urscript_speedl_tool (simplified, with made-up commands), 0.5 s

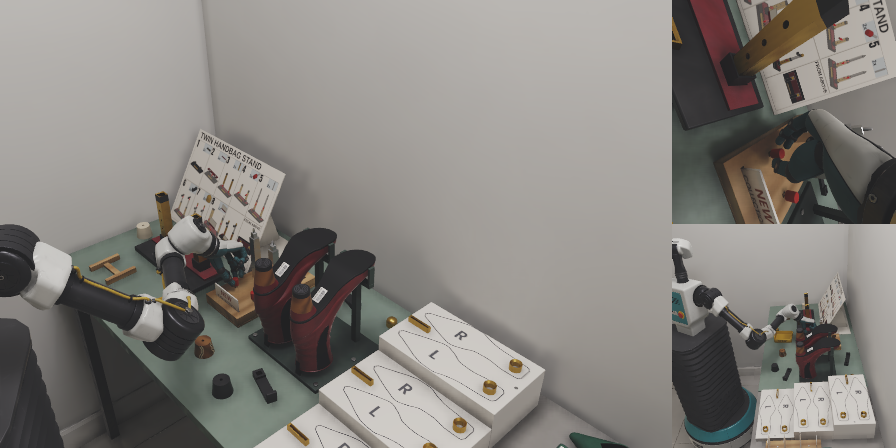R -268 1016 1392, 33 94 -10, 28 0 96, 21, tips 15 29 124, 24 64 126, 6 66 125, -10 40 66, -22 39 60. Base. Camera 1076, 0 52 85, 100 0 0

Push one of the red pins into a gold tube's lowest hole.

speedl(in_tool([0.002, 0.000, 0.002, 0.00, 0.00, 0.00]), a=5)
rq_move(233)
set_thumb([-0.002, 0.006, 0.000])
set_index([0.000, -0.008, 0.001])
set_middle([0.000, -0.015, 0.002])
set_ring([0.000, 0.000, 0.000])
set_little([0.000, 0.000, 0.000])
set_base([0.000, 0.000, 0.000])
